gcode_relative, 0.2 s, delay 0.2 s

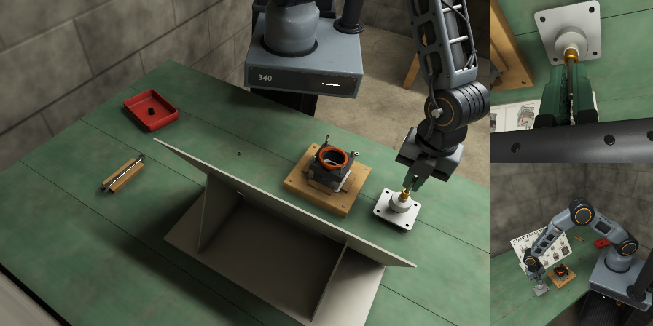R 469 287 921, 0 0 -100, 41 91 0, 7. Base. Camera 967 16 1465, -66 -10 -74, -16 99 1

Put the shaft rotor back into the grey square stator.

G91 G1 X-1.1 Y-2.7 Z33.5 A0.0 B0.0 C0.0 S0.0
